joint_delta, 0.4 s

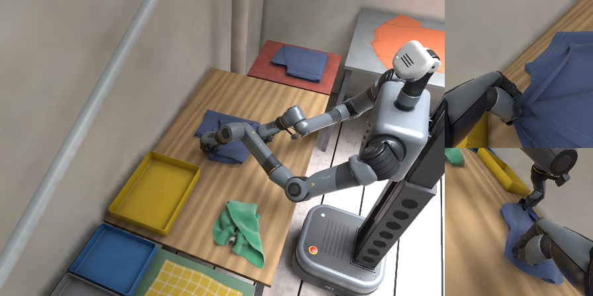R joints 20 24 -48 113 4 -69 35, 530 0 17, 15 2 -99, 89 43 14, 0, tips 16 46 122, 24 51 125, 6 48 125, -13 47 121. L joints 42 22 -32 74 20 -63 31, 732 132 34, 7 0 -100, -99 12 -7, 0, tips 17 -38 123, 24 -55 124, 6 -54 125, -13 -48 121. Torso joints 611. Base. Camera 263 1069 1234, 26 -60 -75, -92 -40 0

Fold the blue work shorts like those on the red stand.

R486509499516495498501500t507534479i498476487m500487492r500501500 L501500500499500501500500t505463480i498521490m500513493r500500500 B500500500
